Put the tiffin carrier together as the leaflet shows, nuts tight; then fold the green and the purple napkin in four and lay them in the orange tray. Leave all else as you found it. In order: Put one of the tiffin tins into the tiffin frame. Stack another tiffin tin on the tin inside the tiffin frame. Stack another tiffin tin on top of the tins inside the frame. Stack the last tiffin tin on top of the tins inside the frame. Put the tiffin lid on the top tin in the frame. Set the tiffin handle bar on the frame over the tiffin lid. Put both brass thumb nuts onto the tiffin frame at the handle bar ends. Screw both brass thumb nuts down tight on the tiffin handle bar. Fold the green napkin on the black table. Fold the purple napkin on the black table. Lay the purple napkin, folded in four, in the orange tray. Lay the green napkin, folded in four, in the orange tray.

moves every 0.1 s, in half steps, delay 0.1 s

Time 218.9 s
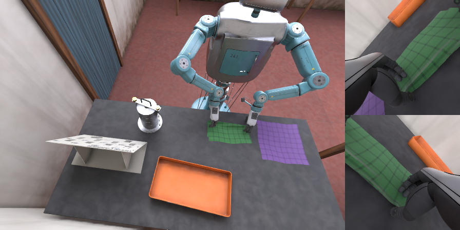C559 R565736383500600500490500401041t515518625i521575625m504573625e507651424 L620736375500600500520500598042t515482624i521425626m504425625e694661406

R504500528 L505500529
R505500529 L505500529
R505498529 L505498529e506498502
R504492528 L505494526
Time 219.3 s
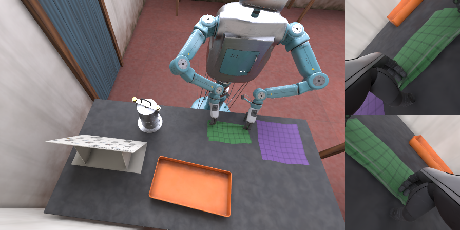C559 R566736390500600500490500401044t515517624i521576625m504576625e505652425 L621736382500600500520500598044t515483624i521424626m504424625e696662408

R503476522e496486499 L504476521
R503458515e492474497 L503456515
R504438508e491462495 L501436508
R504426501e491456495 L504428501
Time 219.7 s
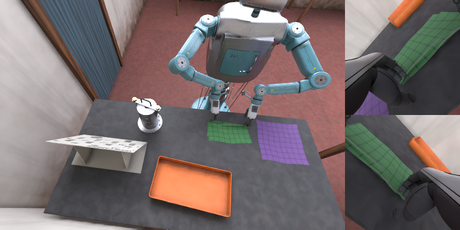C559 R567730394500600500490500401044t515517624i521576625m504576625e504648425 L622729386500600500520500598044t515483624i521424626m504424625e698659407

R517424485e501456488 L518426483
R531432466e519460479 L531430466
R550440445e540464468 L547440445
R559448430e554470463 L558448431
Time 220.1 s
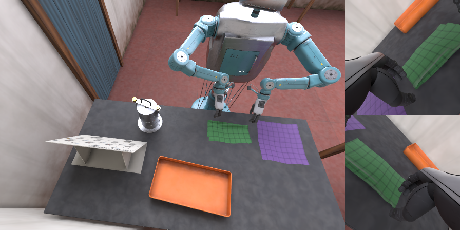C559 R571714389500600500490500401044t515517624i521576625m504576625e507639421 L627714381500600500520500598044t515483624i521424626m504424625e705648408

R566452424e561474464 L564452423
R564452423e566474467 L564452423
R564450423 L564452423
R563452425 L563452425500498500500
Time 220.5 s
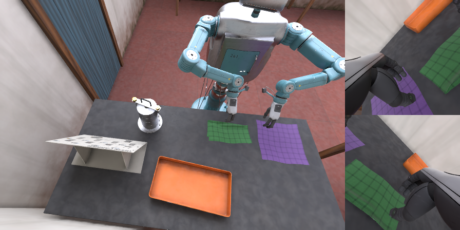C559 R585704373499600500490500401044t515517624i521576625m504576625e522633414 L641704365500600500520500598044t515483624i521424626m504424625e715639413

R557458433 L557458433
R550464442 L550464442
R536472457 L537472455500500500500
R525480471 L526480470
